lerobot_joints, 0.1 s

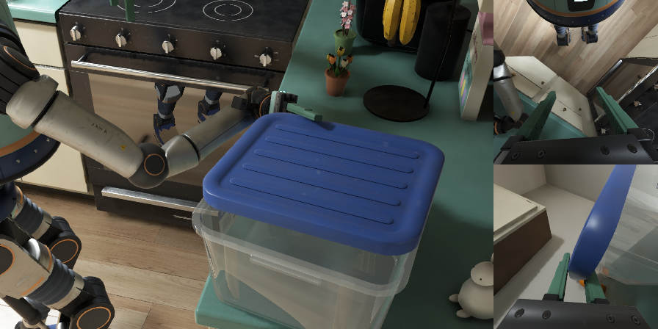R joints 43 24 -27 66 -76 -103 -32, 512 -510 190, -7 -94 33, -33 -29 -90, 23. L joints 126 6 -89 85 126 -97 82, 346 -34 270, 0 0 -100, 0 100 0, 80. Torso joints 366. Camera -68 -1200 807, 42 66 -62, 85 -52 2
{"right_j1.pos": 42.6, "right_j2.pos": 24.3, "right_j3.pos": -27.4, "right_j4.pos": 65.7, "right_j5.pos": -76.0, "right_j6.pos": -102.8, "right_j7.pos": -31.5, "right_grip.pos": 28, "left_j1.pos": 126.0, "left_j2.pos": 5.9, "left_j3.pos": -89.3, "left_j4.pos": 85.0, "left_j5.pos": 125.5, "left_j6.pos": -96.9, "left_j7.pos": 81.6, "left_grip.pos": 100, "t1.pos": 365.8}

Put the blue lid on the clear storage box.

{"right_j1.pos": 42.9, "right_j2.pos": 24.4, "right_j3.pos": -27.3, "right_j4.pos": 64.7, "right_j5.pos": -75.8, "right_j6.pos": -102.2, "right_j7.pos": -31.1, "right_grip.pos": 0, "left_j1.pos": 126.0, "left_j2.pos": 5.9, "left_j3.pos": -89.3, "left_j4.pos": 85.0, "left_j5.pos": 125.5, "left_j6.pos": -96.9, "left_j7.pos": 81.6, "left_grip.pos": 100, "t1.pos": 365.9}
